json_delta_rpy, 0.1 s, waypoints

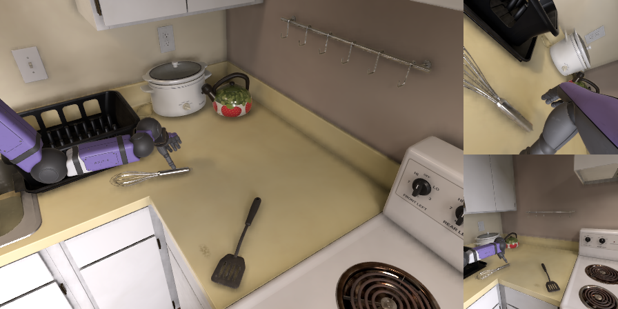R 515 69 91, 29 -16 -94, 38 92 -5, 93, tips 15 -10 122, 21 103 119, 4 105 123, -13 105 119, -28 102 98. Base. Camera 187 -880 850, 42 67 -61, 84 -54 -1

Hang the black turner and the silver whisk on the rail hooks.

{"arm": {"position": {"x": -28.4, "y": 12.9, "z": -18.6}, "rotation": {"roll": 2.1, "pitch": 0.7, "yaw": 3.3}, "ring": {"ring_x": 0.0, "ring_y": -0.1, "ring_z": 0.0}}}
